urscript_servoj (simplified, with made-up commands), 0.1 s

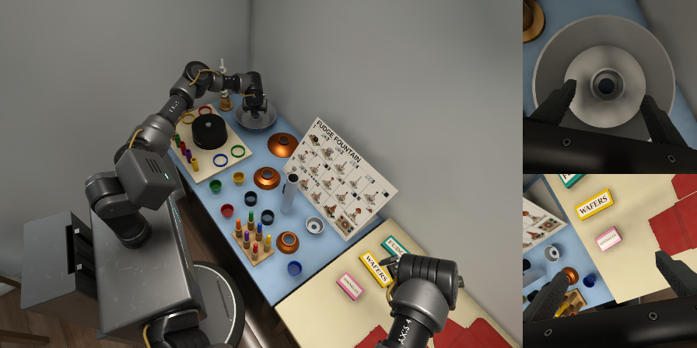R joints 131 34 -124 85 -68 33 144, 605 -298 1089, 17 16 -97, -3 -98 -17, 110. L joints 97 53 -123 65 -59 -13 -11, 597 656 823, 22 43 -87, 90 -43 2, 82. Torso joints 667. Base. Camera 191 -323 1867, 24 50 -83, 93 -37 4
right: servoj([2.2830, 0.5871, -2.1614, 1.4890, -1.1944, 0.5695, 2.5218])
right: rq_move(0)
left: servoj([1.6845, 0.9286, -2.1466, 1.1378, -1.0345, -0.2334, -0.1915])
left: rq_move(65)
set_torso([0.667])
set_base([0.000, 0.000, 0.0000])

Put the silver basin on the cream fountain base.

left: servoj([1.6648, 0.9243, -2.1638, 1.1164, -0.9916, -0.2317, -0.2562])
set_base([0.000, 0.000, -0.0001])
